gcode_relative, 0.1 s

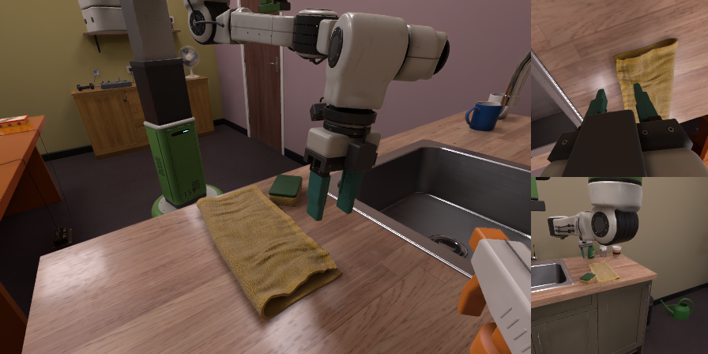R 918 -252 1013, -4 -13 -99, -34 -93 14, 50. Camera 1088 -566 1251, -62 63 -46, 73 69 -5

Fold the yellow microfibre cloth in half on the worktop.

G91 G1 X-2.9 Y-0.7 Z6.1 A1.2 B-0.4 C0.0 S49.8
